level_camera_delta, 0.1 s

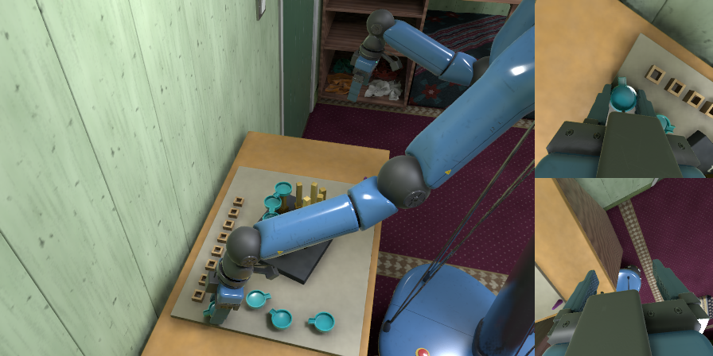R 262 782 1225, -15 98 8, 47 0 88, 94. L -138 898 532, -34 94 -3, -10 0 100, 43. Camera 935, -2 69 73, 100 3 0

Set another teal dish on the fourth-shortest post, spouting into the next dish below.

R500500500 L505480509501501499490
